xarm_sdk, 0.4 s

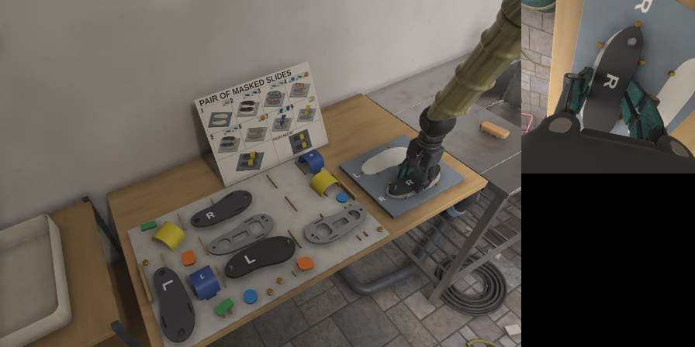R 311 -715 45, 2 -2 -100, 83 -56 3, 59. Base. Camera 392 133 853, 33 -62 -71, -91 -41 -7
arm.set_servo_cartesian([310.6, -715.2, 44.7, 178.4, 0.4, 56.0])
arm.set_gripper_position(445)
base.move(0.0, 0.0, 0.0)

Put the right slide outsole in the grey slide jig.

arm.set_servo_cartesian([309.6, -714.7, 37.9, 178.5, 0.1, 56.2])
arm.set_gripper_position(424)
